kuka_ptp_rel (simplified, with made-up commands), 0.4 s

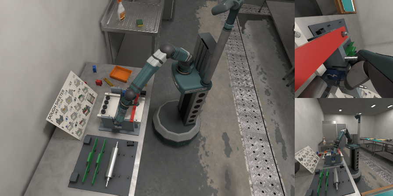R joints -31 42 84 12 -47, 661 350 131, 43 -26 -87, 38 92 -9, 12, tips 15 27 125, 15 65 126, 6 43 75. Torso joints 645. Base. Camera 614 1043 1305, -14 -58 -80, -98 21 2

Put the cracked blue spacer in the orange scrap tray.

PTP_REL {A1 0.00, A2 -0.04, A3 0.06, A4 -0.03, A5 0.00}
GRIP(0.0)
SET_thumb({thumb_x 1.7, thumb_y 16.1, thumb_z -4.9})
SET_index({index_x 2.0, index_y -16.2, index_z -4.9})
SET_middle({middle_x 0.1, middle_y 0.1, middle_z -4.4})
